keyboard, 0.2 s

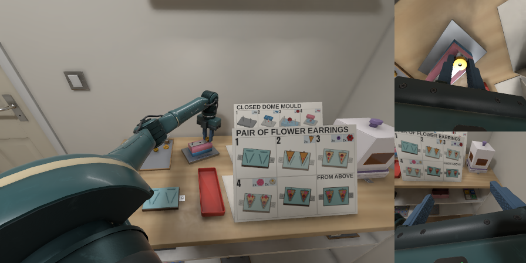R 433 158 -134, 15 34 93, 92 -38 -1, 110. L 55 401 603, 0 100 0, 78 0 -62, 25. Base. Head 44 31. Camera 1285, 0 51 86, 100 0 0

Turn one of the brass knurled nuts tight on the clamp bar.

L> x9
